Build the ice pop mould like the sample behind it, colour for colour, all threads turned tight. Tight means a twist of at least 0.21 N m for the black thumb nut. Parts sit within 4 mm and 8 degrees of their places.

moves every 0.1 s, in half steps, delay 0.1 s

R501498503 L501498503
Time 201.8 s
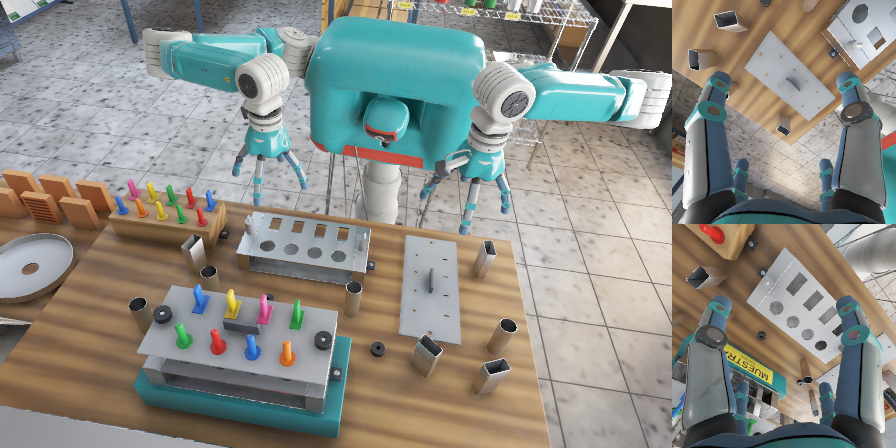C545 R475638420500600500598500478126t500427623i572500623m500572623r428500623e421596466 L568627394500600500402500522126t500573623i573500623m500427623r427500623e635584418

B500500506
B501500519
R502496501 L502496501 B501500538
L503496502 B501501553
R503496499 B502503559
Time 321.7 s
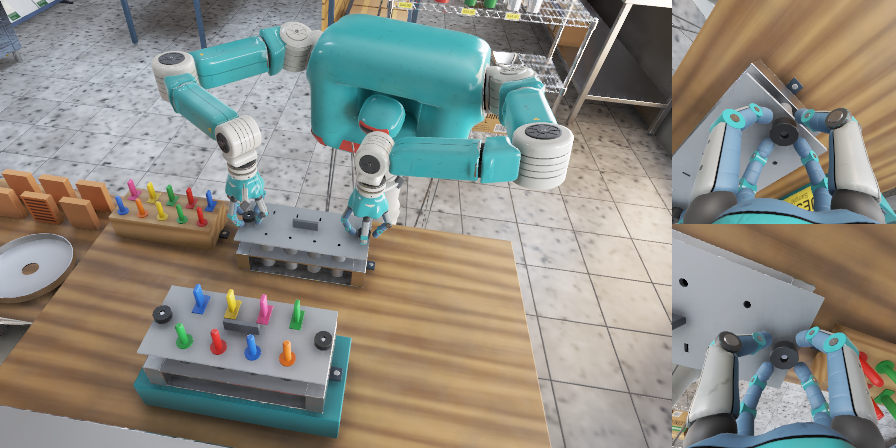C545 R459673428500600500415500552038t500474623i526500623m500526623r474500623e415618485 L527673417500600500600500493036t500525622i525500623m500475622r475500622e596604402

R502496501497398501500 L499496502500392500500t500501500i501500500r499500500
R502498501497396501500 L502498501500390500500r499500500
R499496502500394500500t500499500 L502498501497392501500
R499496502500394500500e500494500 L502498501497392501500e498484503
R502498501500396500500 L501496503500392500500
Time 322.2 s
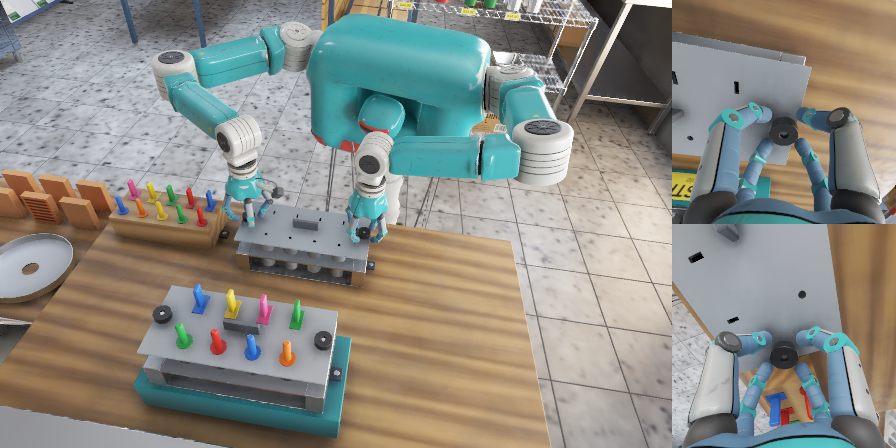C545 R459672428500600500407500462039t500474623i526500623m500526623r473500623e415618485 L527673417500600500562500578039t500526623i526500623m500474623r474500623e595602402

R502498501499396502500 L502496501500390500500
R502496501499394502500 L502496501499390502500
R502496501500394500500 L501496503499392502500
R501496503500396500500 L501498503500392500500
R501498503500396500500e500494500 L502498501500390500500
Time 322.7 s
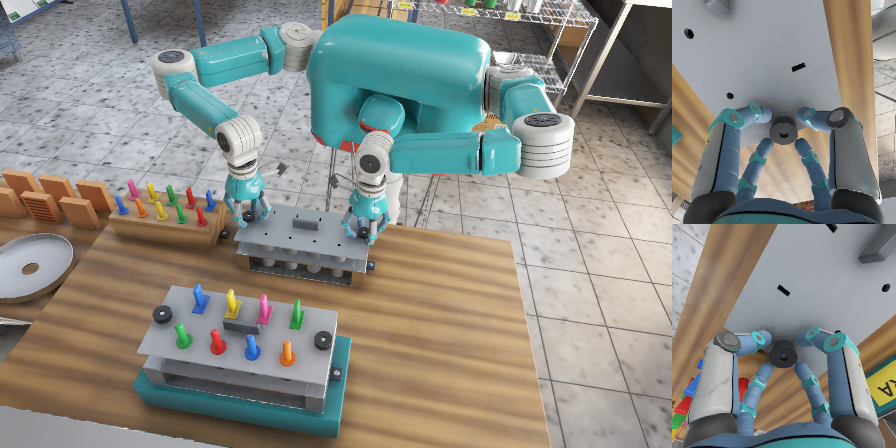C545 R460672428500600500480500402040t500473623i526500623m500526623r473500623e415617485 L527673418500600500466500594039t500526623i526500623m500474623r474500623e595599403

R499498502500396500500 L500498500500390500500
R500496500498394499500 L499496502499392502500e494482505
R502496501498394499500 L501496503497392501500
R501496503499396502500 L502496501498390499500
R502496501499396502500 L502498501500392500500
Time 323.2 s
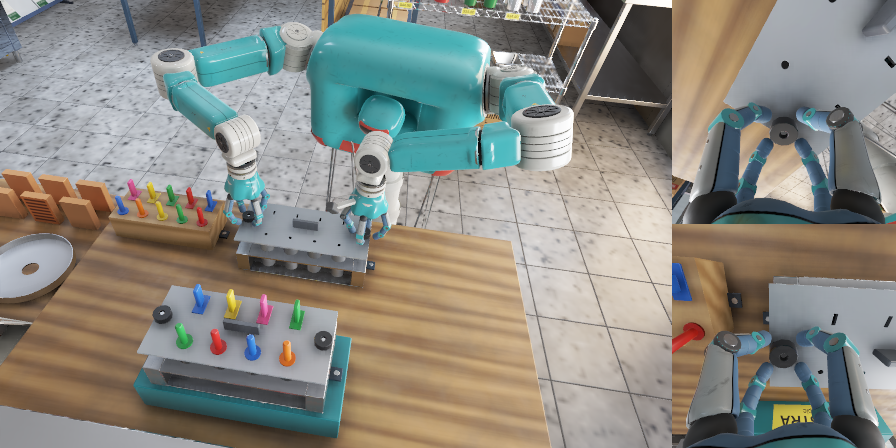C545 R459672428501600500571499429040t500473623i526500623m500526623r473500623e415617485 L527673418500600500402500520039t500526623i526500623m500474623r474500623e594596404

R502498501499394502500e501494498 L502498501500392500500
R501498503500394500500 L501496503500390500500
R501496503500396500500 L501496503499390502500
R501496503500396500500 L502498501497392501500
R500496500497396501500 L500498500498392499500
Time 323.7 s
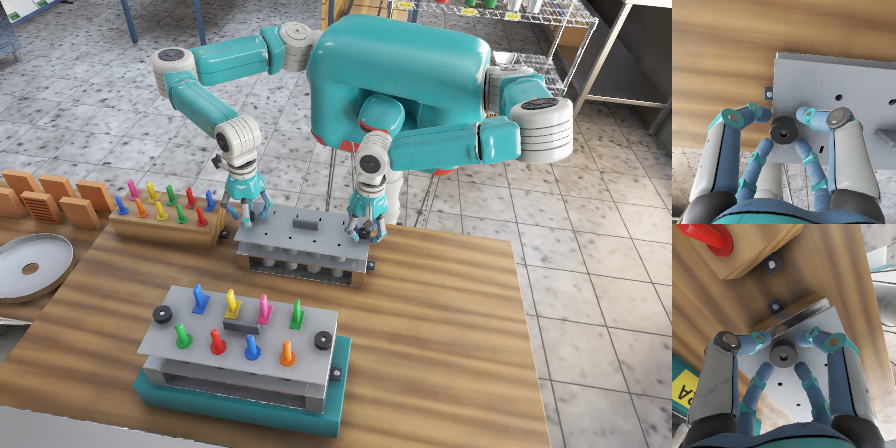C545 R459672428500600500598500519040t500473623i526500623m500526623r473500623e415616485 L527673418500600500432500427039t500526623i526500623m500474623r474500623e593593404

R500498500497396501500 L499496502500392500500
R501498503500394500500e500494500 L502496501499390502500
R501496503500394500500 L502496501499390502500
R502496501499396502500 L502498501500390500500t500496500i496500500m500505500r505500500e490476510
R501498503499396502500 L501498503500392500500
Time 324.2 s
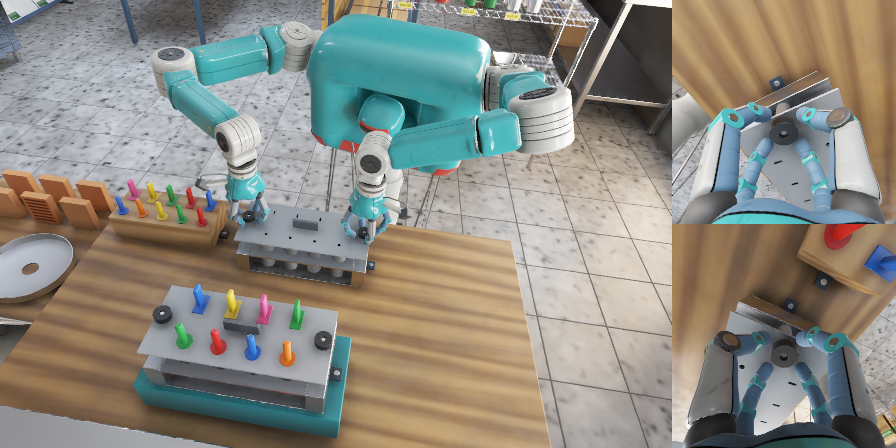C545 R459672428500600500538500592040t500473623i526500623m500526623r473500623e415616485 L527673417500600500526500404039t500526623i526500623m500474623r474500623e592589406

R501496503500394500500t500508500i495500500m500495500r504500500 L499496502498416499500t500496500i496500500m500505500r505500500
R502496501500394500500t500509500 L502498501500458500500t500496500i495500500m500505500r505500500
R502498501498418499500t500504500i495500500m500495500r504500500 L502498501500514500500t500496500m500504500r504500500
R500498500498460499500t500503500i495500500m500495500r504500500 L502498501500568500500t500499500i499500500m500502500r501500500
R499498502500514500500t500499500i496500500m500496500r504500500 L501496503500598500500t500494497i490500495m500512494r511500495
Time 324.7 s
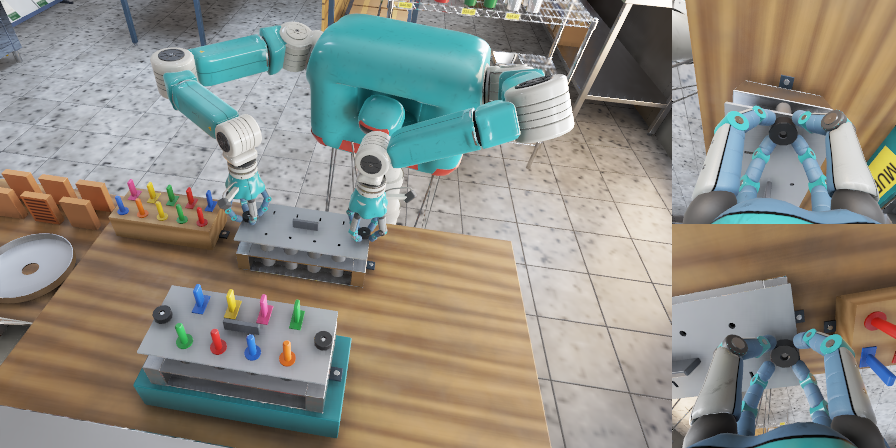C545 R460672428500600500450500587029t500480623i522500623m500522623r477500623e415616485 L527673417500600500571500430027t500520623i521500623m500480624r480500623e590586407

R501496503500566500500m500499500r504500500e501494498 L501498503500608500500t500486493i479500489m500523487r522500488
R502498501500594500500t500507497i490500496m500490496r508500497 L502498501500610500500t500484491i476500486m500526485r525500485
R502496501500604500500t500518490i475500485m500475485r523500486 L502496501500608500500t500482490i473500484m500528482r528500482
R502496501500606500500t500526484i465500473m500464473r534500475 L502496501500608500500t500486492i479500488m500523487r522500487
R502496501500604500500t500519489i472500481m500471481r527500483 L502496501500610500500
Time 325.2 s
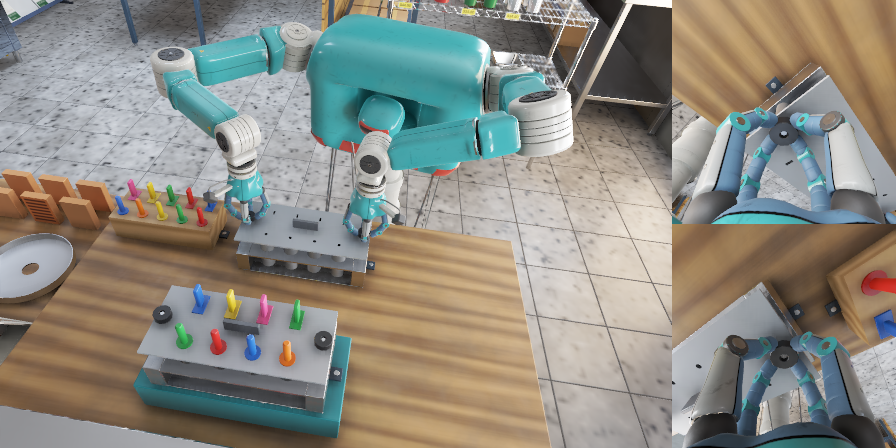C545 R459672428500600500504500600023t500482622i518500623m500518623r482500622e415616485 L527673418500600500482500402022t500518622i518500622m500482622r482500622e592591405

R502494501500604500500t500514493i478500487m500477487r521500488 L502496501500610500500r523500487e502510497
R502494501501606498500 L502496501501610498500t500484491i476500486m500526484r525500484
R502494501501606498500r520500489e501494498 L502496501501610498500t500485492i478500487m500524486r524500486
R502496501500606500500 L502496501500610500500
R502496501500606500500 L502496501500608500500
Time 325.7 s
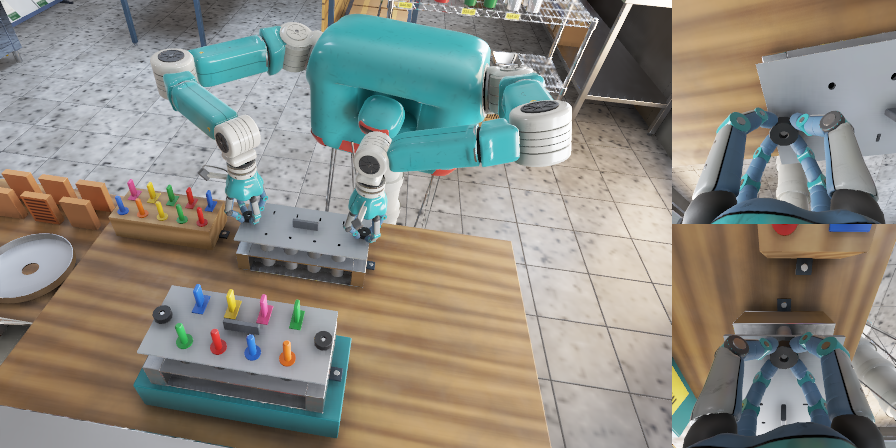C545 R459673428501600500585500552022t500483622i517500622m500518622r482500622e415616485 L527673418500600500407500464022t500518622i518500622m500482622r482500622e593595404

R502496501500606500500t500516491i476500485m500475485r523500487 L502496501500608500500
R502496501500604500500t500518490i473500483m500473483r525500485 L502496501500610500500t500484491i476500486m500526484r525500484e504506498
R502496501500604500500t500516491i476500486m500476485r522500487 L502496501502610501500t500485492i478500487m500524486r524500486
R502496501501606498500t500518490i474500483m500473483r525500485 L501496503501610498500t500484491i476500486m500525484r525500484
R502496501501606498500t500516491i476500485m500475485r523500486e500494500 L501496503500610500500t500485492i478500487m500524486r524500486
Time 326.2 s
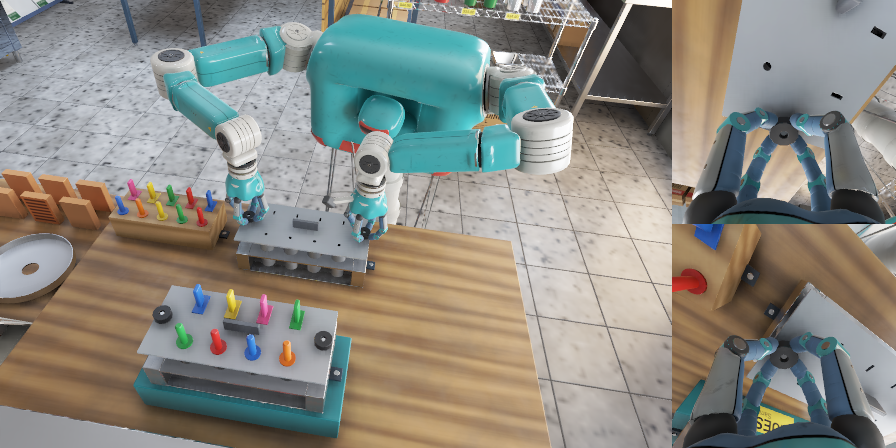C545 R459673428500600499591500458022t500483622i517500622m500518622r482500622e415617485 L527673417500600500421500561022t500518622i518500622m500482622r482500622e594598403

R502496501500604500500t500515492i478500487m500477487r520500488 L501496503500608500500
R502496501500604500500t500517491i475500485m500475485r523500487 L501496503500608500500
R502496501500606500500t500515492i478500487m500478487r520500488 L501496503501610498500e501506498
R502496501500606500500t500514493i480500489m500479488r519500490 L501496503501610498500
R500496500500604500500 L501496503500610500500
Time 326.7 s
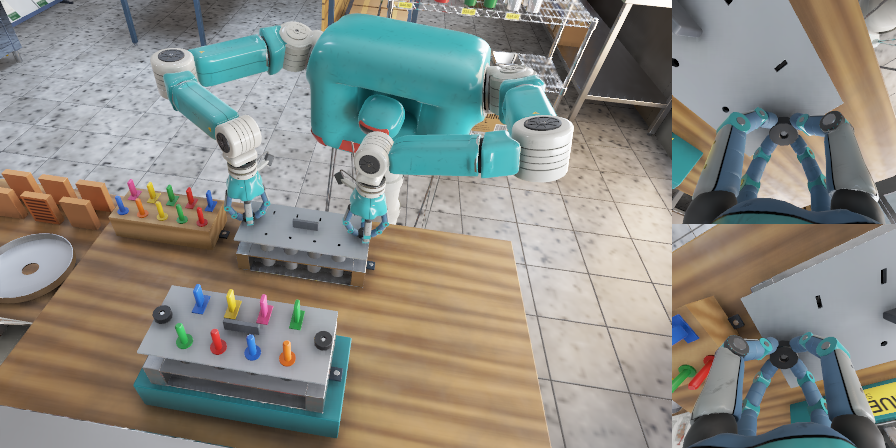C545 R459673428500600500515500401022t500483622i517500622m500518622r482500622e415616485 L527673417500600500510500599022t500518622i518500622m500482622r482500622e595601402

R500496500501604498500t500516491i477500486m500476486r522500487 L501496503502608501500
R502496501500606500500t500515492i478500487m500478487r520500488 L501496503500608500500t500483491i475500485m500527483r527500483e500502500
R502496501500606500500t500517490i476500485m500475485r523500486 L501496503500608500500t500484491i476500486m500525484r525500484
R502496501498604499500t500519489i473500483m500473482r526500484e500498500 L501496503501610498500t500492496i487500494m500514493r514500493
R502496501500604500500t500517490i475500485m500474484r524500486 L501496503501610498500t500501500i500500501m500500501r501500500
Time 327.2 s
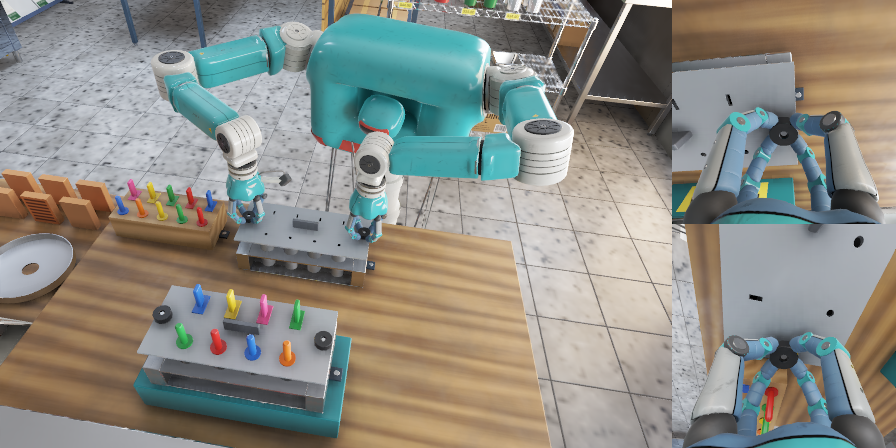C545 R459673428500600500426500433022t500483622i517500622m500518622r482500622e415618485 L527674417500600500590500543022t500518622i518500622m500482622r482500622e595602402

R501496503500606500500t500515492i479500487m500478487r520500488 L501496503500584500500t500501500i501500500m500499500r499500500
R501496503500606500500t500513493i480501489m500479488r519501490 L501496503500542500500t500502500i503500500m500497500r498500500
R501496503500606500500t500507497i489500495m500489495r510500496 Lt500503499i503500499m500497499r497500499
R501496503500606500500t500501500i499500500m500499500r501500500e500496500 Lt500505500i505500500m500494500r495500500
R501496503500582500500t500499500i501500500m500501500r499500500 Lt500505501r494500500
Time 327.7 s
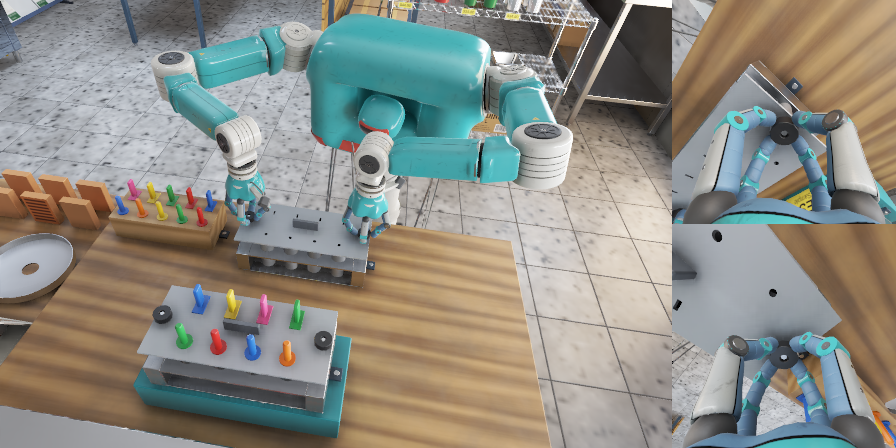C545 R459673428500600500403500524022t500483622i518500622m500518622r482500622e415618485 L527673417500600500599500485029t500521622i521500622m500479623r479500623e595604402

R502496501500540500500t500498500i502500500m500502500r498500500 Li504500501
Rt500497499i503500499m500503499r497500499
Rt500494500i506500500m500505500r495500500 Lm500499500
Rm500505500r494500500
Rt500496501i505500501r496500501 Lt500501500i501500500
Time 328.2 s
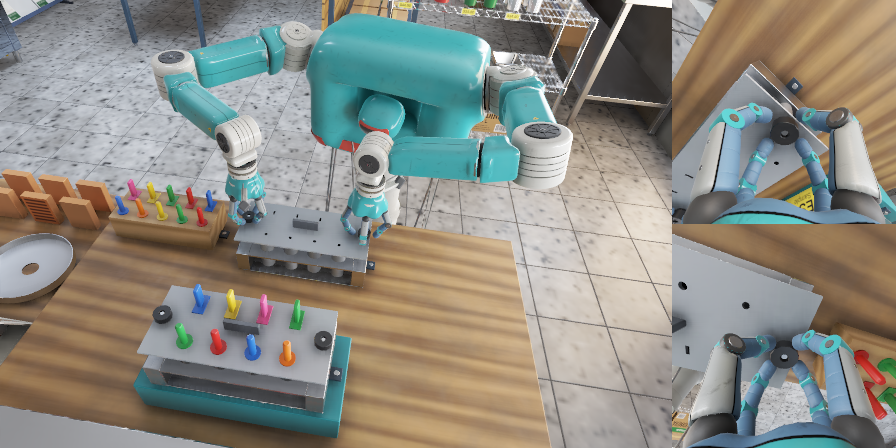C545 R460673428500600500419500558031t500478622i522500622m500522622r478500622e415617485 L527673418500600500599500485038t500526623i526500623m500474623r473500623e595604402

R501498503500476500500t500498501
R501498503500434500500r499500501
R501496503500406500500t500499500
R499496502500398500500
R500498500499394502500m500501500
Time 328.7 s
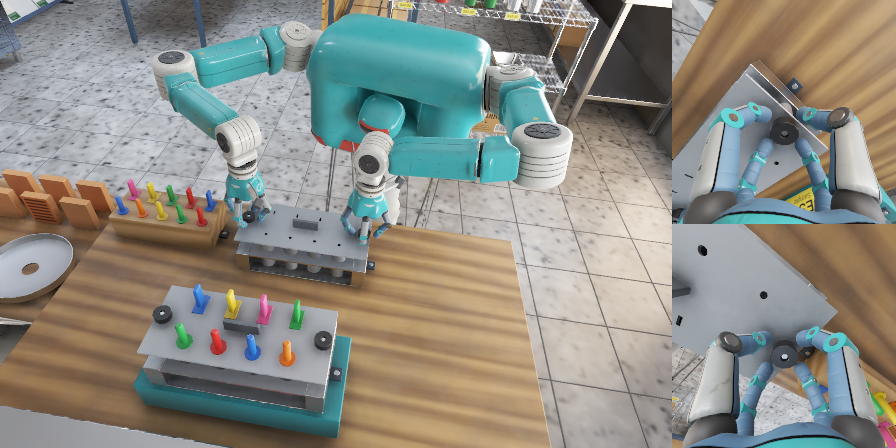C545 R460672428500600500402500520039t500474623i526500623m500526623r474500623e415618485 L527673418500600500599500485040t500527623i526500623m500474623r473500623e595604402

R502498501497394501500e501496498
R501496503500394500500 L502498501500476500500
R501496503500396500500 L502496501499432502500
R502498501500396500500 L502496501499400502500
R502498501500394500500 L501498503500390500500e496490502
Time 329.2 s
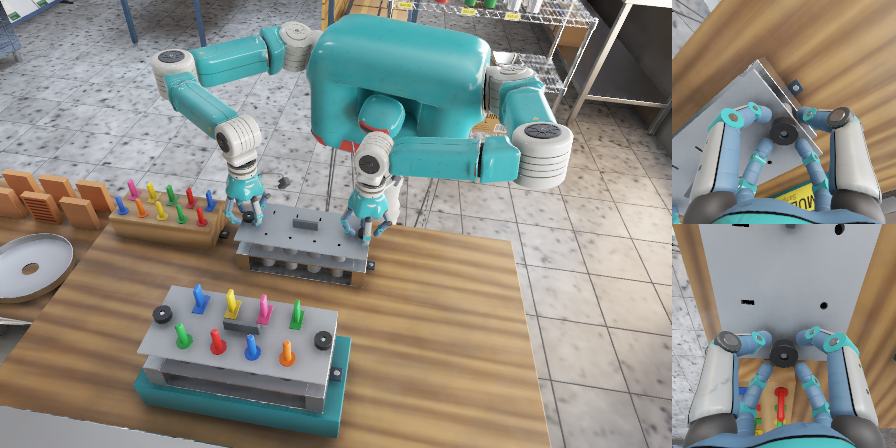C545 R459672428500600500429500430040t500473623i526500623m500527623r474500623e415617485 L527673417500600500600500509040t500527623i526500623m500474623r473500623e596604402

R499496502500394500500 L501498503500390500500
R499496502498396499500e499492502 L499496502500390500500
R501496503498396499500 L502496501500390500500
R502496501499394502500 L502498501498390499500
R502498501499394502500 L502498501497390501500
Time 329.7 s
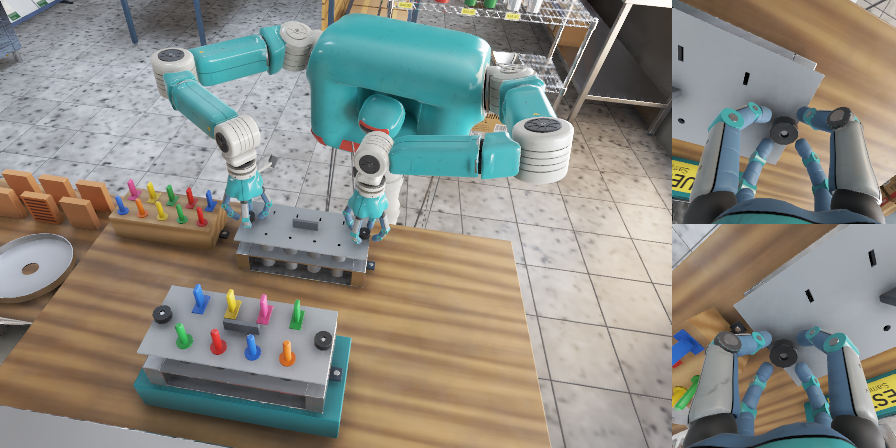C545 R459672428501600500519500402040t500473623i526500623m500527623r474500623e415616485 L527673418500600500544500590040t500527623i526500623m500474623r473500623e595601402

R502498501499396502500 L499496502499390502500
R501496503500396500500 L502496501499390502500e498486503
R501496503500394500500 L502498501500390500500
R500496500498394499500 L501496503500390500500
R500498500498396499500e500494500 L501496503500388500500
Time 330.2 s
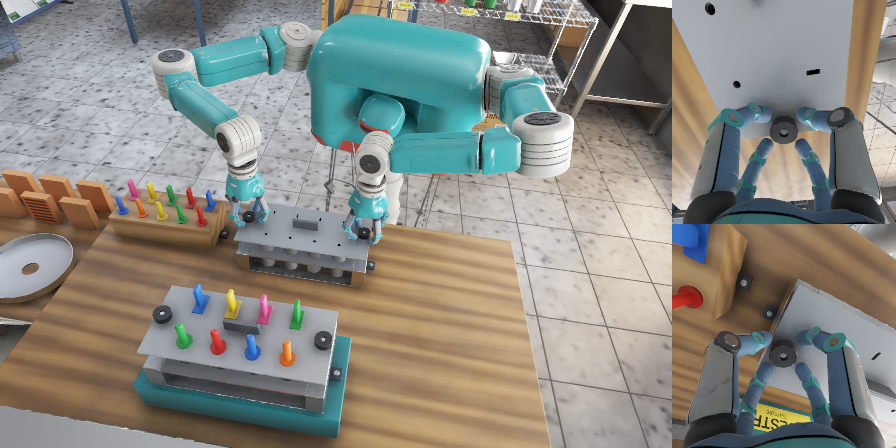C545 R459672428500600500592500462040t500473623i526500623m500527623r474500623e415617485 L527673417500600500446500584040t500527623i526500623m500474623r473500623e595599403

R502498501499396502500 L501498503499388502500
R501496503499394502500 L500498500497390501500
R501496503500394500500 L502496501498390499500
R499496502500396500500 L501496503500390500500e494482505
R502498501499396502500 L501498503499390502500
